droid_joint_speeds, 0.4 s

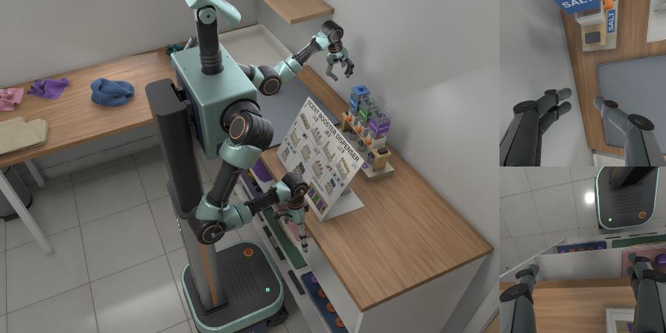R joints -40 8 135 0 -95 -80, 206 -280 40, 0 -11 -99, 9 99 -11, 126, tips 0 -75 146, 12 74 147, -12 74 147. L joints 49 -1 72 -1 -104 -12, 688 235 264, 29 1 -96, -93 21 -29, 32, tips 0 25 146, 12 -24 146, -12 -25 147. Torso joints 830. Base. Camera -251 -1088 1315, 24 66 -71, 92 -40 -6

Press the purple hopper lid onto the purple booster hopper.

[0.00, 0.00, 0.00, 0.00, 0.00, 0.00, 0.00, 0.000, 0.000, 0.000, 0.000, 0.000, 0.000, 0.000, 0.000, 0.000, -0.46, 0.58, 0.33, 0.56, 0.04, -0.63, 0.74, 0.000, 0.000, 0.000, 0.000, 0.000, 0.000, 0.000, 0.000, 0.000, 0.000, 0.000, 0.000, 0.000]
